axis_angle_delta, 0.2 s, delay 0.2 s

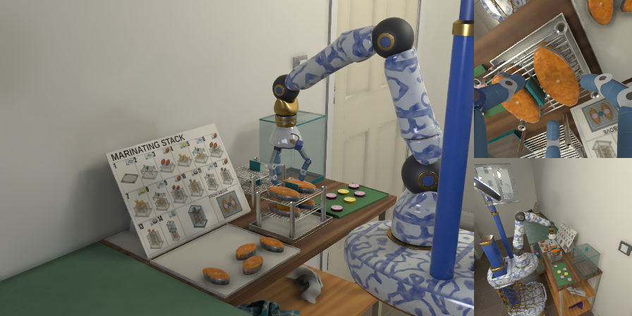R 442 59 167, 0 -1 -100, 87 49 0, 74, tips 0 -45 147, 39 22 147, -39 23 147. Base. Camera -463 1278 704, 63 -71 -30, -75 -66 -1

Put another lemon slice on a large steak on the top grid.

position: 0.0 0.0 0.0; gripper: 14.2; thumb: 0.0 -3.6 0.0; index: 3.2 1.8 0.0; middle: -3.2 1.8 0.0
base: 0.0 0.0 0.0
